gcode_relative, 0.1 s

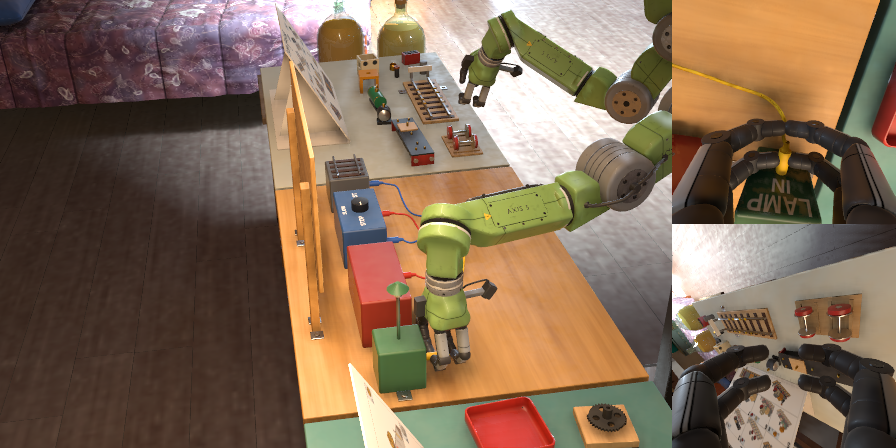R 339 -516 149, 17 -59 -79, 22 80 -55, 28, tips 18 -22 131, 18 22 130, -18 22 130, -18 -22 131. L 593 328 30, 0 -1 -100, -14 99 -1, 0, tips 19 6 131, 18 -5 131, -18 -11 129, -18 11 129. Base. Camera 853 1419 970, -7 -85 -51, -99 12 -5

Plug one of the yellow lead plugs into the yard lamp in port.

T1 G91 G1 X0.5 Y0.0 Z-0.2
T2 G91 G1 X-1.5 Y-0.4 Z-0.8 A0.0 B0.0 C0.0 S0.2
